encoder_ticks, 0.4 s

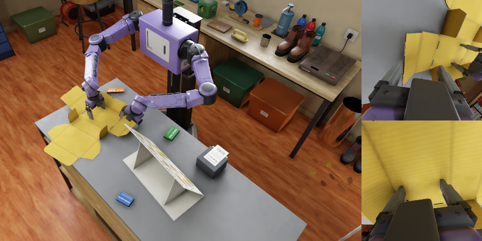R joints 76 15 92 66 -71 -100 -20, 575 -51 835, 0 0 -100, 98 22 0, 92. L joints 82 59 89 103 -60 -73 73, 518 181 899, 10 -42 -90, 20 -88 43, 87. Torso joints 741. Base. Camera 1099 1035 2065, -51 -42 -75, -68 73 6
2911,2220,3097,2802,1241,908,1821,92,2976,2718,3060,3218,1360,1218,2879,87,741,0,0,2048

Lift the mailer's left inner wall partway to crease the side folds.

2896,2216,3093,2790,1222,929,1800,92,2981,2659,3129,3204,1398,1225,2916,63,741,0,0,2048
